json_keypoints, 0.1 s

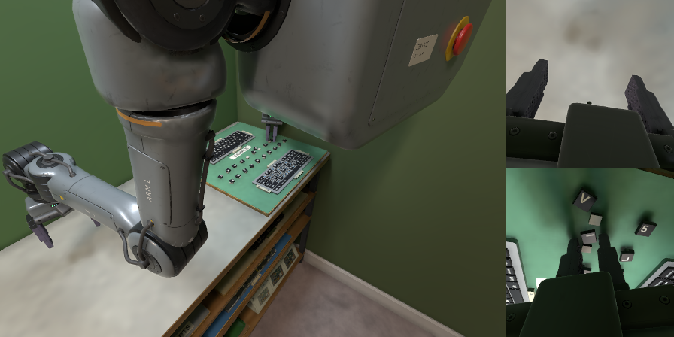R 548 -397 31, -12 17 -98, -81 -59 0, 22. L 433 409 104, 0 0 -100, 0 -100 0, 94. Base. Camera -187 342 606, 62 -53 -58, -65 -76 0
{"right": {"points": [562.9, -416.6, 148.4, 565.0, -384.3, 31.0, 531.2, -409.2, 31.0]}, "left": {"points": [433.5, 408.7, 223.9, 433.5, 351.7, 103.9, 433.5, 465.7, 103.9]}, "base": [0.0, 0.0, 0.000]}

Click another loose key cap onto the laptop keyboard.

{"right": {"points": [561.7, -416.8, 148.1, 558.1, -388.7, 30.7, 535.7, -405.3, 30.8]}, "left": {"points": [433.4, 408.6, 224.1, 433.3, 351.6, 104.1, 433.3, 465.6, 104.1]}, "base": [-0.1, 0.1, 0.000]}
